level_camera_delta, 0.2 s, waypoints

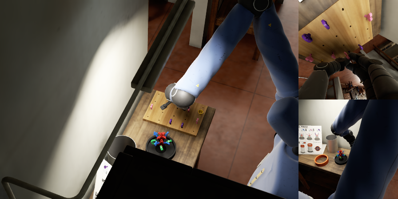R 162 1574 1286, 16 82 55, -57 -38 73, 0, tips 0 -7 174, 15 10 177, -15 2 175. Camera 1655, 1 78 63, 100 -2 0

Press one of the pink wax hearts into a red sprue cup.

R498471471495517519500t500522488i500479490m500486493
